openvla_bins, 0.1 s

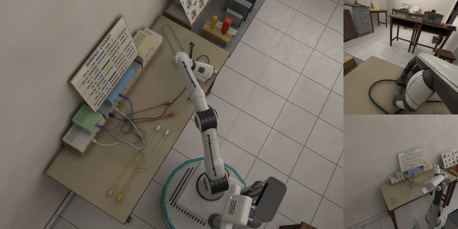R 214 -281 2203, 14 -8 99, 90 42 -9, 15, tips 25 41 154, 24 93 157, 9 62 105, -14 57 94, -30 55 85. Base. Camera 1973, 6 -33 -94

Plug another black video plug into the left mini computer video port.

124 129 117 128 129 130 29 128 128 128 128 128 128 128 128 128 128 128 128 128 128 128 128 128 128
